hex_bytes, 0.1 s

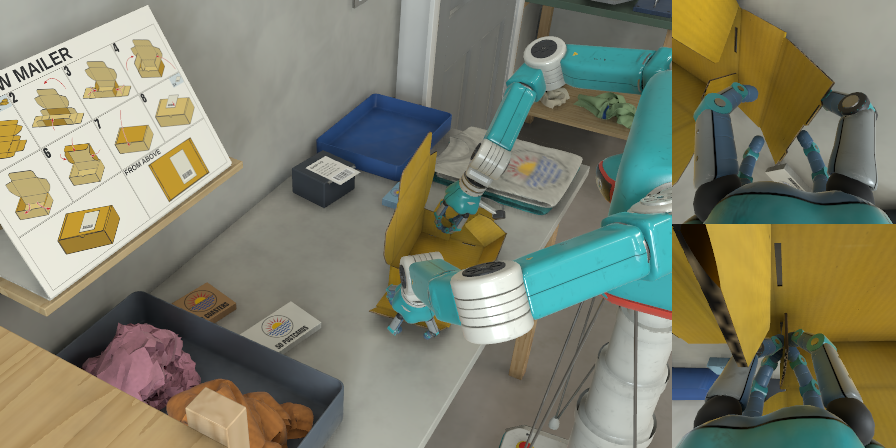R 258 1027 1400, -36 92 15, -88 -28 -38, 0, tips 0 -6 123, 9 0 122, 0 7 122, -8 0 122. L 153 1010 1073, -1 90 45, 68 33 -65, 77, tips 0 46 124, 44 0 123, 0 -45 123, -32 0 122. Base. Camera 1868, 1 59 81, 100 -1 0

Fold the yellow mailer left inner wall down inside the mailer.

7F7809802800800800FFF8008008008008008008008008008008008008717A37D777E86A9226678007F27FC8008008008008008007EF800805800800800
